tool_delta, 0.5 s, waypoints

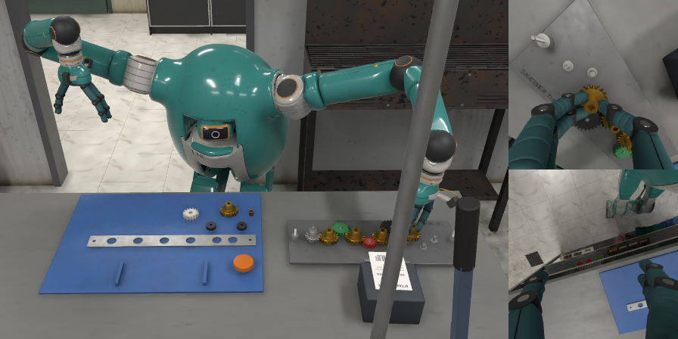R -481 691 1299, 0 100 0, 97 0 -25, 126, tips 0 -75 146, 12 74 147, -12 74 147. L 386 841 984, -8 100 1, -65 -5 -76, 11, tips 0 15 145, 12 -15 147, -12 -13 146. Base. Camera 902, 0 56 83, 100 0 0

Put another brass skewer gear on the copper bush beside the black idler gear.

R500500500i500500500m500500500 L496503507507509500489t500485493i500515494m500509497
